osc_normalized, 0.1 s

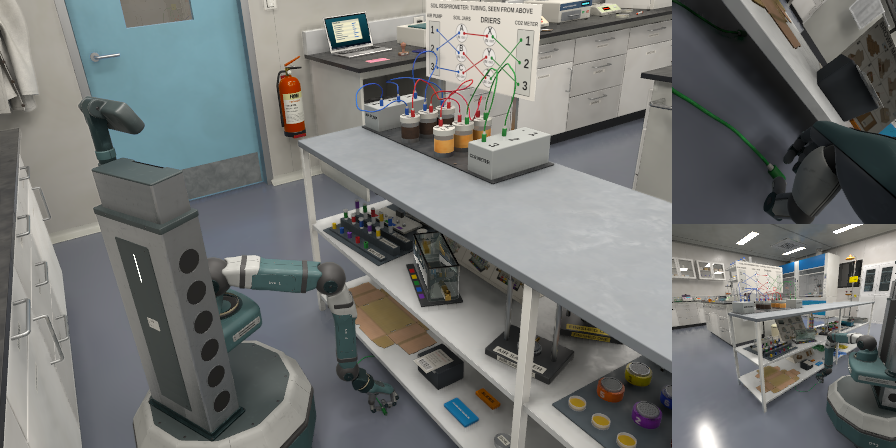R 376 -364 12, -11 -15 -98, 81 -59 0, 13, tips 18 27 106, 18 67 108, 6 43 74. Base. Camera -797 -1131 1437, 71 55 -44, 58 -81 -8

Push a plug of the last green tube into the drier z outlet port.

[0.001, 0.002, -0.018, 0.000, 0.000, 0.000, 0.74, 0.000, 0.000, 0.000, 0.000, 0.000, 0.000, 0.000, 0.000, 0.000, 0.000, 0.000, 0.000]
